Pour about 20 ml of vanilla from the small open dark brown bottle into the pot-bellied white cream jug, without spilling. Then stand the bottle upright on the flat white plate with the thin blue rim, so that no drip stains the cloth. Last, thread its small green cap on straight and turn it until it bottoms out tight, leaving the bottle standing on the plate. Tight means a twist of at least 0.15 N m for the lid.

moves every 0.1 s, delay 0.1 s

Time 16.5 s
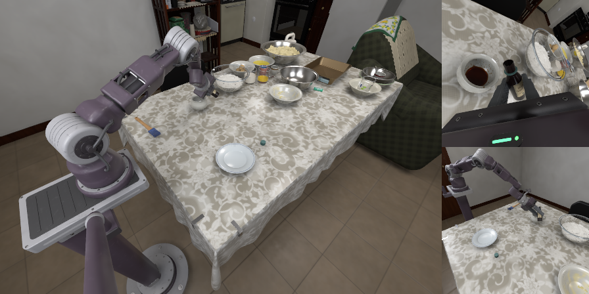C547 R482632480519563575554430546032e469545388

R502507500499500481500e491511509
R502505500499500480500e486509511
R503502500499500480500
R503502500498501481500
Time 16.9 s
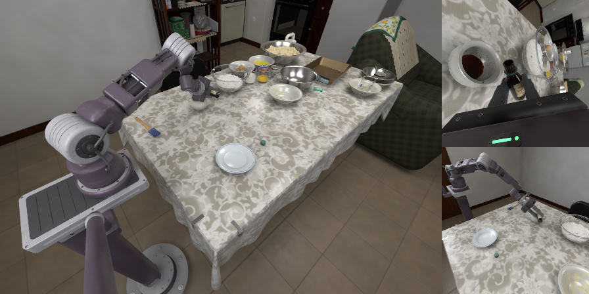C547 R483635480536557574532418547032e466550391

R502501500498501482500
R501499500499500484500
R500498499499500487500
R501499499499500489500
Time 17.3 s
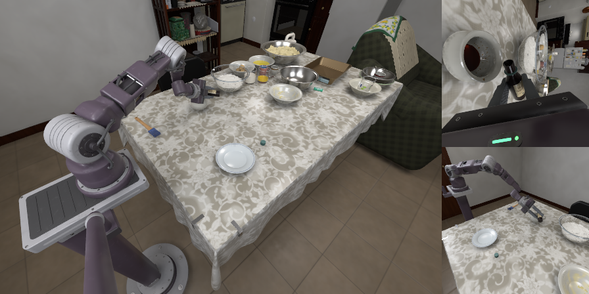C547 R484635480549548573512414549032e459553395

R500498500499500490500
R500497500500500493500
R499498500500500495500
R500499500500500497500
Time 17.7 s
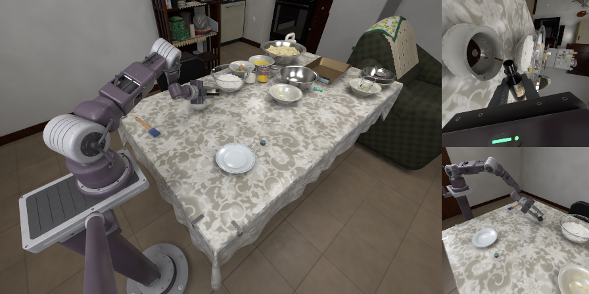C547 R484634480555542573500413550032e454555398

R500500500500500500500
R500502500500500506500
R500503500501500511500
R500503500501500516500
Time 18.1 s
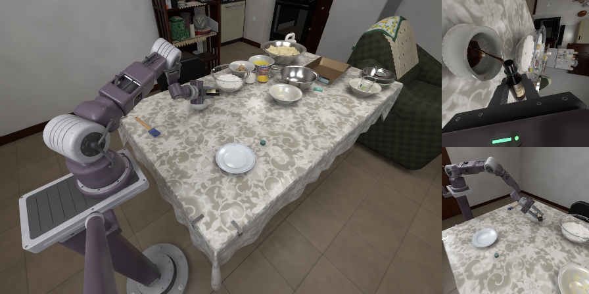C547 R484634480553544572504413550032e455555398

R499501500501500519500
R498499500502500520500
R498499500502500520500
R497497500501500520500
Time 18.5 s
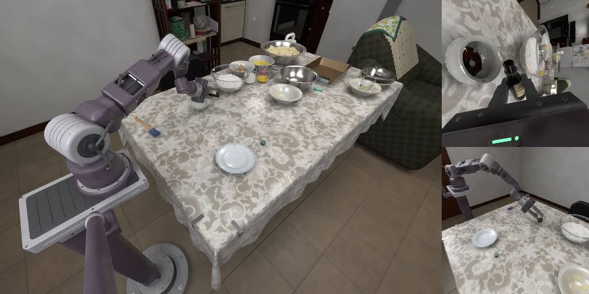C547 R484635480540555573527416548032e462551393

R497495500501500521500
R497493500502500520500
R498493500502499519500
R498492501501499517500
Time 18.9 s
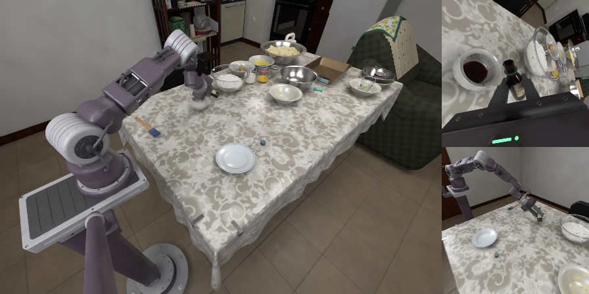C547 R482633480523563575550427546032e469547388

R498492501501500515500
R497492501501500511500
R498493500501500508500
hold
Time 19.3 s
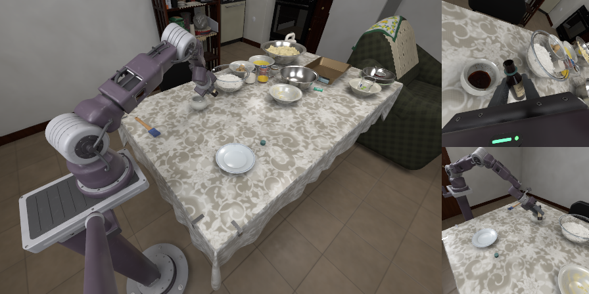C547 R481630481510565576563437545032e468543388

R500499500
hold
hold
hold
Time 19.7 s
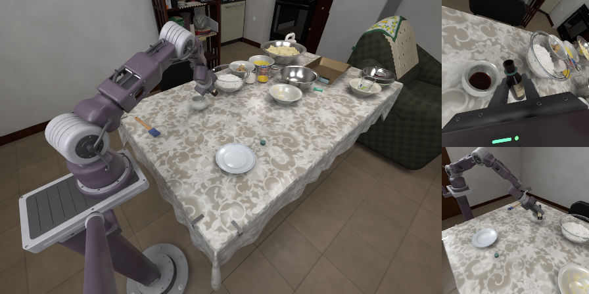C547 R481629480509565576565439545032e467542388

hold
hold
hold
hold
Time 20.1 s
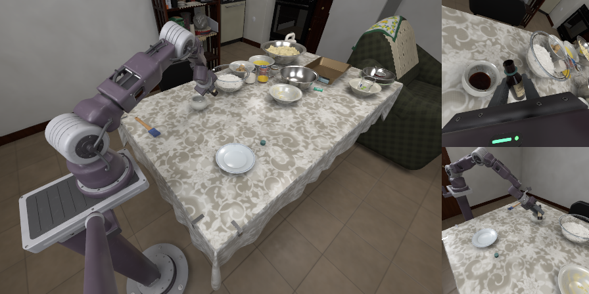C547 R481629480509565576565439545032e467542388

hold
hold
hold
hold
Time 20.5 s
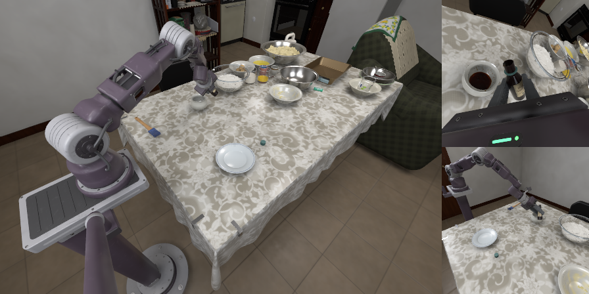C547 R481629480509565576565439545032e467542388

hold
hold
hold
hold
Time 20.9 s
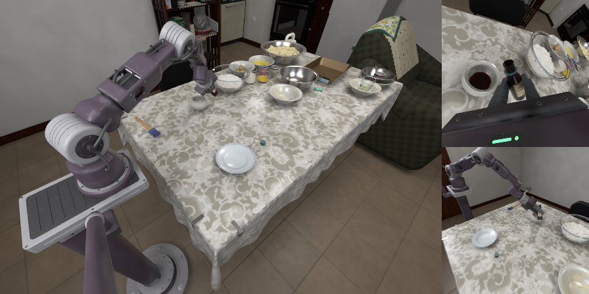C547 R481629480509565576565439545032e467542388

hold
hold
hold
hold
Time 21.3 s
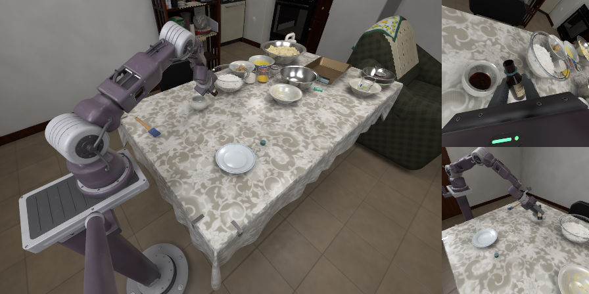C547 R481629480509565576565439545032e467542388

hold
hold
hold
hold
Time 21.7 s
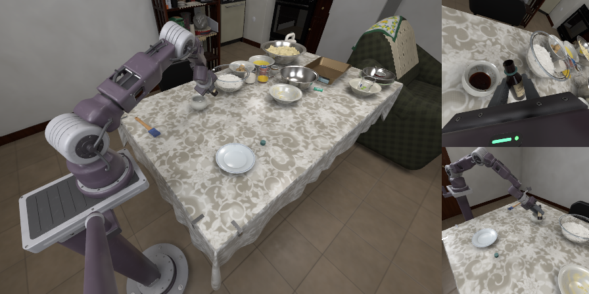C547 R481629480509565576565439545032e467542388

hold
hold
hold
hold
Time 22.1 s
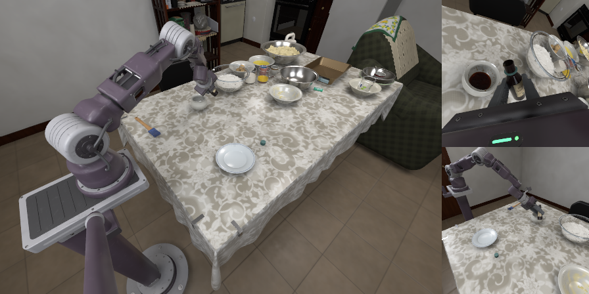C547 R481629480509565576565439545032e467542388

hold
hold
hold
hold
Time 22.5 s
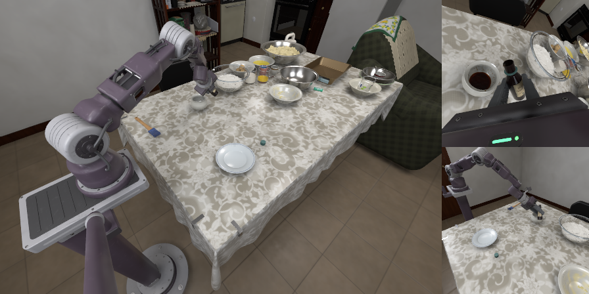C547 R481629480509565576565439545032e467542388

hold
hold
hold
hold
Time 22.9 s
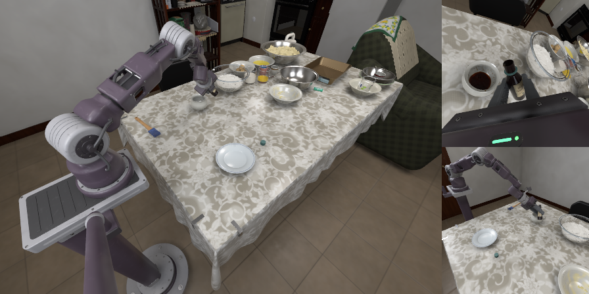C547 R481629480509565576565439545032e467542388

hold
hold
hold
hold
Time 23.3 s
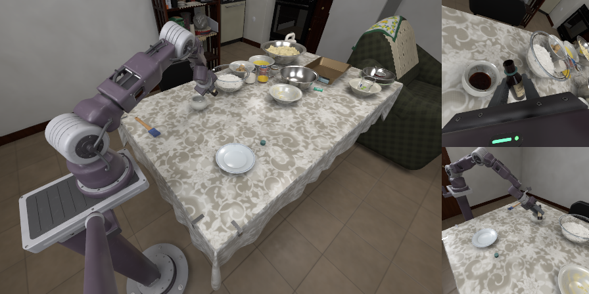C547 R481629480509565576565439545032e467542388

hold
hold
hold
hold
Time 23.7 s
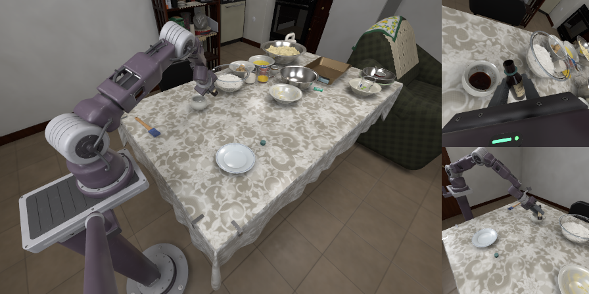C547 R481629480509565576565439545032e467542388

hold
hold
hold
hold
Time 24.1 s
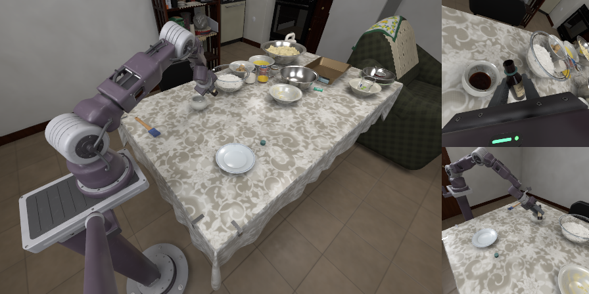C547 R481629480509565576565439545032e467542388

hold
hold
hold
hold
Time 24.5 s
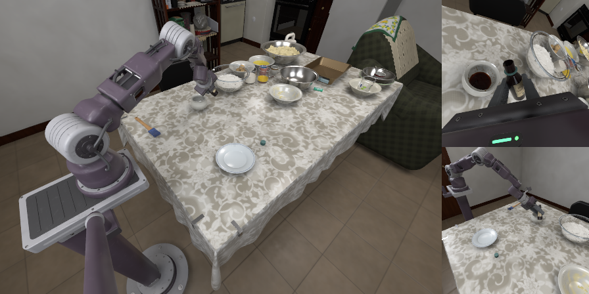C547 R481629480509565576565439545032e467542388

hold
hold
hold
hold
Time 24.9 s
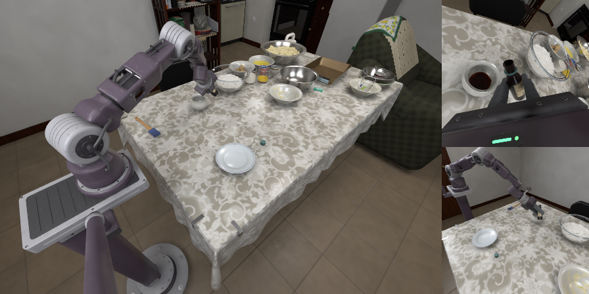C547 R481629480509565576565439545032e467542388

hold
hold
hold
hold
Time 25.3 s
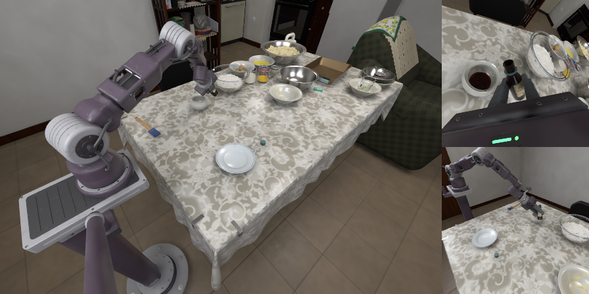C547 R481629480509565576565439545032e467542388

hold
hold
hold
hold
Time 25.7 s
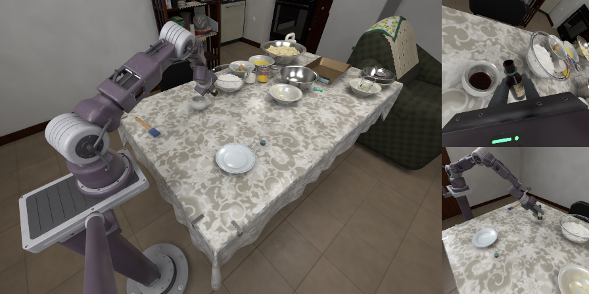C547 R481629480509565576565439545032e467542388

hold
hold
hold
hold
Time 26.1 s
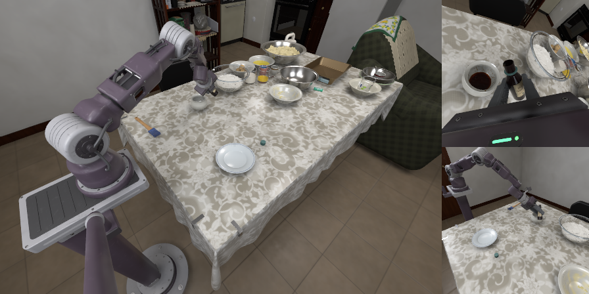C547 R481629480509565576565439545032e467542388

hold
hold
hold
hold
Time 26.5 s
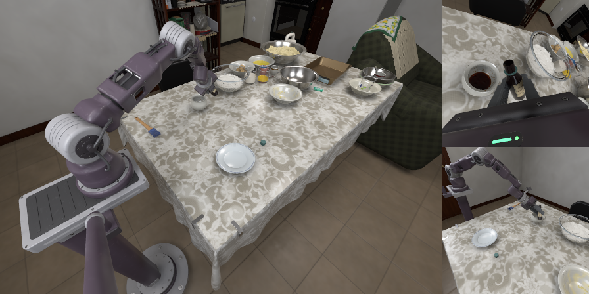C547 R481629480509565576565439545032e467542388

hold
hold
hold
hold
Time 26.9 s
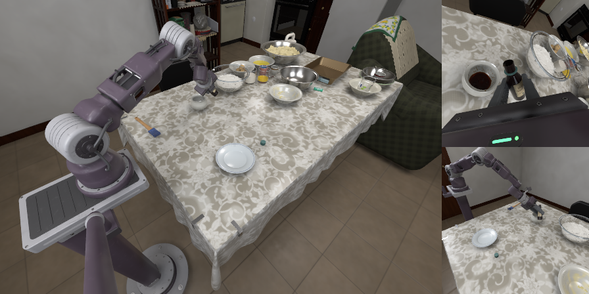C547 R481629480509565576565439545032e467542388

hold
hold
hold
hold
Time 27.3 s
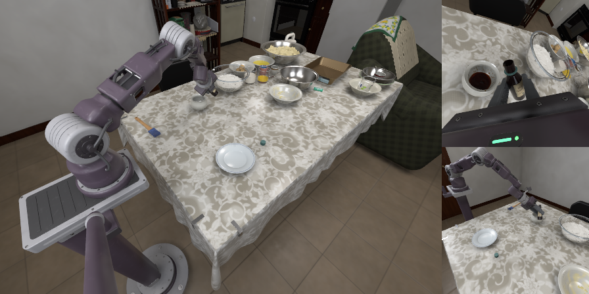C547 R481629480509565576565439545032e467542388

hold
R503500489500500504500
R506500477501500509500
R510498463501500513500
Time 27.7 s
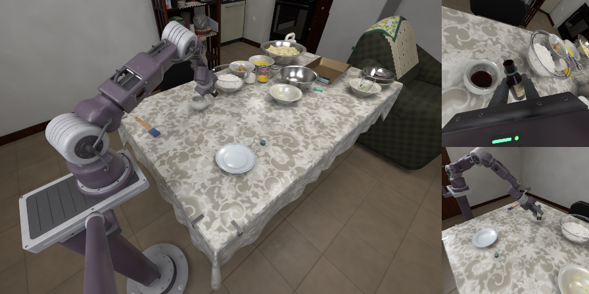C547 R482629478507565576567441545032e469542387

R512497454501499516500
R513497448502499518500
R513498447502500518500
R514498447501500518500e522493463
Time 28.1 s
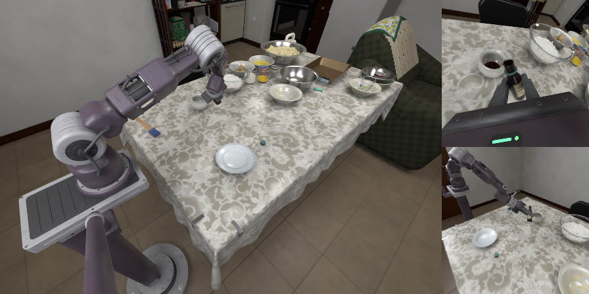C547 R487628459492563577579456544032e487540369

R514499447501499517500e515492468
R514499447501499516500e515496468
R515499446501500515500e515499466
R515499448500500514500e514501467
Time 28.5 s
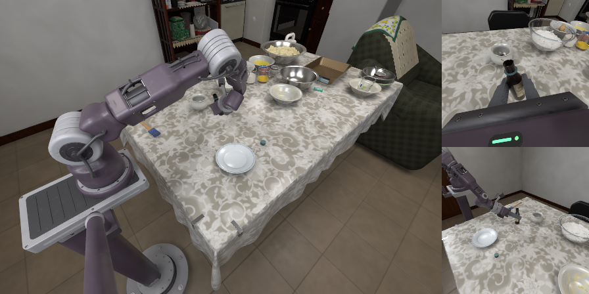C547 R493627437478558579587475543032e495538354

R515500447500500513500
R515501447500499511500
R515502446500499510500
R516504447500500508500
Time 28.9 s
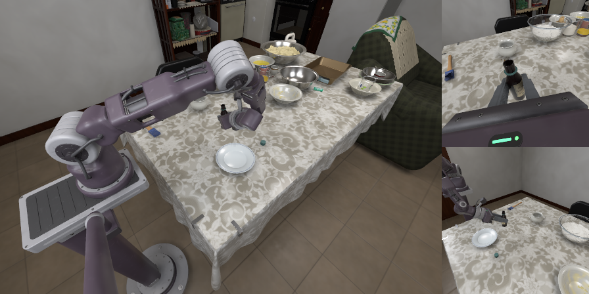C547 R500627412467552579590491543032e501539336

R516505448500500506500
R516508448501500505500
R515512449500500505500
R513515459500500504500
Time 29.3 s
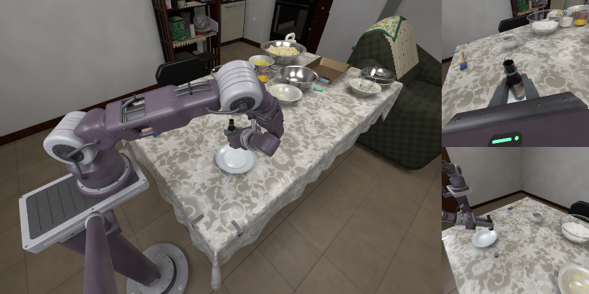C547 R507630391464549579590497543032e504544323

R509517470500499503500
R505517482
R502514491
R501508497
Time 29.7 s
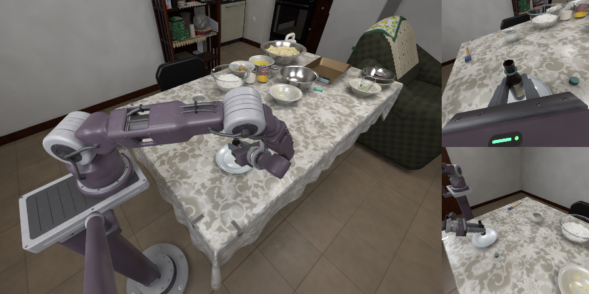C547 R509636383462547579590500544032e506550319

hold
hold
R500500500
hold
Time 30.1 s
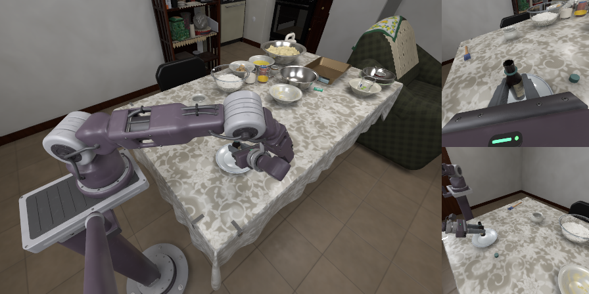C547 R509637382462548579590500544032e506552319

R500503501
R501507503
R501511504500501500500
R501513503
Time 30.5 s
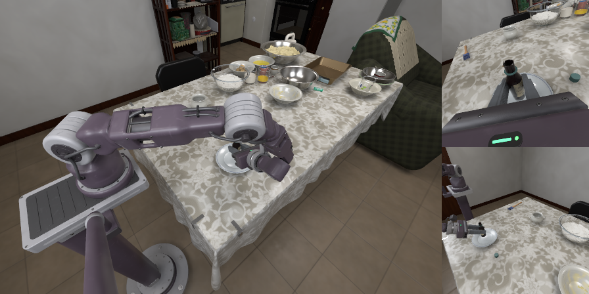C547 R510639383462548579590500544032e507553319

R500513502
R500512501
R500508500
R500505500
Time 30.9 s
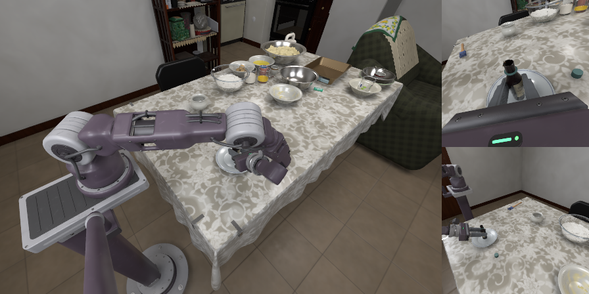C547 R510645384462548579590500543032e507559320

R500503500500500500531
hold
hold
hold
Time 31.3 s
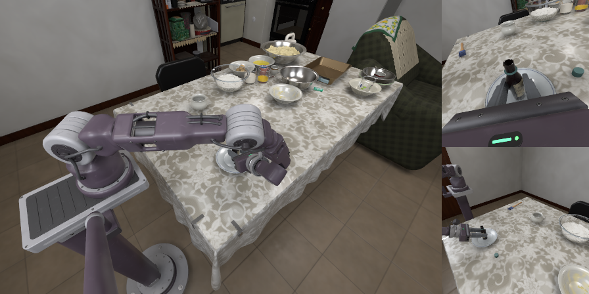C547 R510645384462548579590500543046e507560320

hold
hold
hold
hold
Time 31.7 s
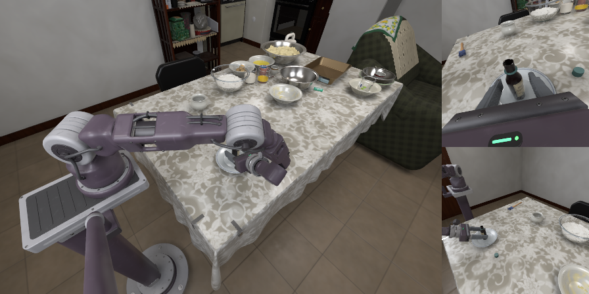C547 R510645384462548579590500543063e507560320

R506492491497499499500
R513484482493498497500
R521479480486493493500
R528478484480488489500
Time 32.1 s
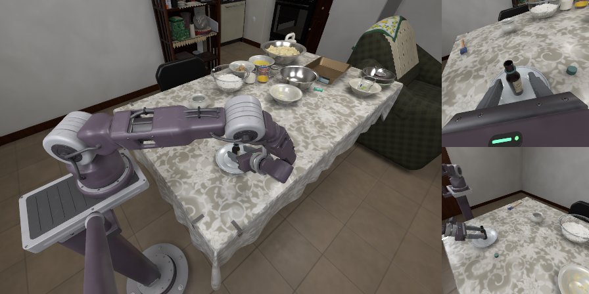C547 R513641379462554575589500545063e507555320

R529482497477484486500
R528489509477482484500
R526496520479481482500
R524500527480481481500
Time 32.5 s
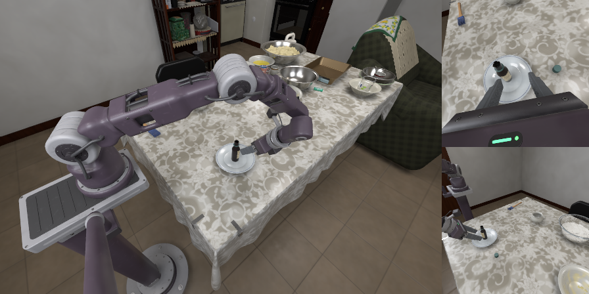C547 R525635379462581545577500564063e503543337

R524503531481481480500
R524504532483481479500
R524505532485480477500
R523506531487480476495
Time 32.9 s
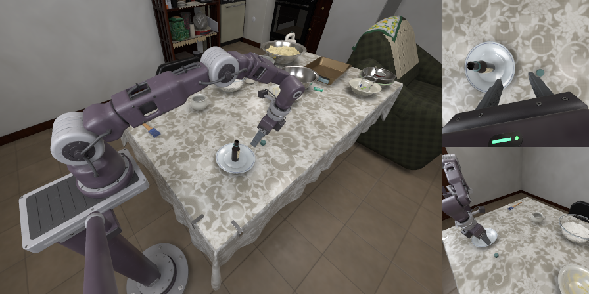C547 R535635391480597513556501583063e495547360

R522509528488481475500
R521510526490481475500
R517511519492483478495
R512511513495487482500
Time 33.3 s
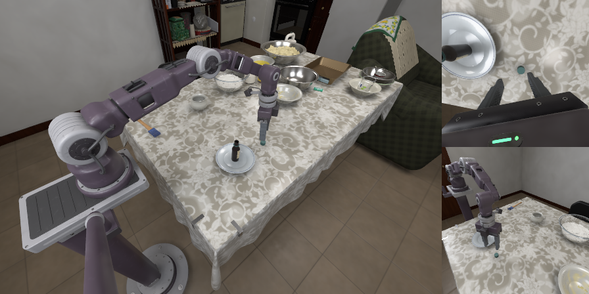C547 R544639402516599495529500596052e482551378

R507510508497491487500
R503508504498494491500
R501505501499497495500
hold
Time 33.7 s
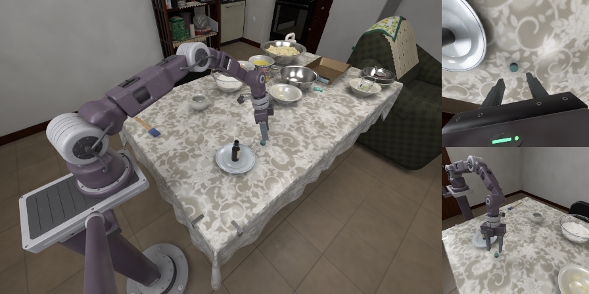C547 R546642404529595494520500598052e477550383

R500501500500500499497
hold
R500500500
hold
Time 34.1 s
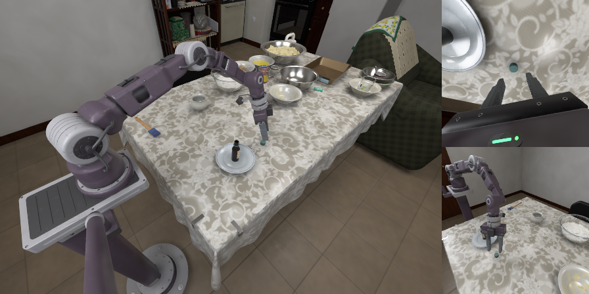C547 R546643404531595494520500598049e476550384

hold
hold
R500508500500499501493
R500516500
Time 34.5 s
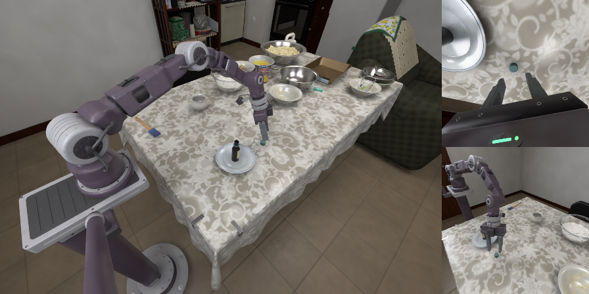C547 R546643404531595494520500598042e476550384

R500520500500500500500
R500519500
R500518500
R500516500
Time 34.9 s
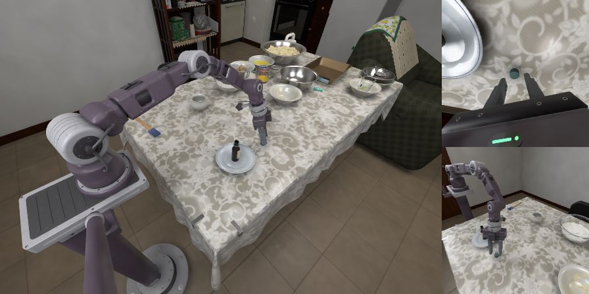C547 R546651404530595494519500598042e477556384

R500511500
R500507500
hold
hold
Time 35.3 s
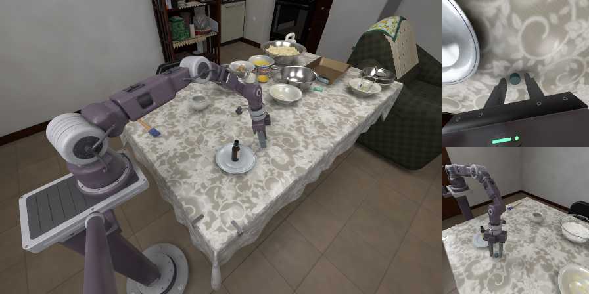C547 R546655404530595494519500598042e478560384

R500500500500500500460
R500500500500500500460
R500500500500500500460
R500500500500500500470
